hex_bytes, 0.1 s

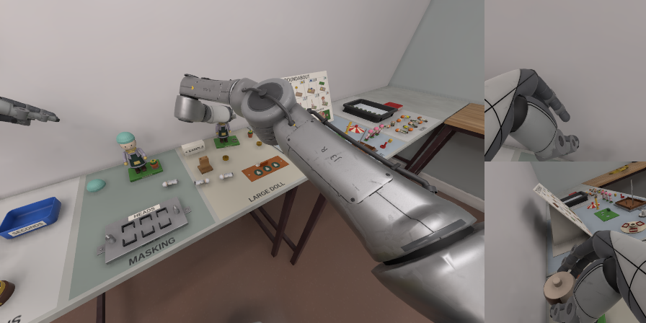R -92 318 727, -8 58 81, 99 0 11, 41, tips 14 22 134, 26 78 135, 7 78 135, -11 47 60. L -538 194 444, 51 57 65, 79 -1 -61, 12, tips 15 -31 134, 17 -71 136, 7 -47 80, -10 -44 71. Base. Camera 464, 0 62 78, 100 0 0

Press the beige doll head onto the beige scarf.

7EB80080C800800800C0D80380C7F6800800800800800800800800800800800800800800800E11800800800800800800800800800800800800800800800
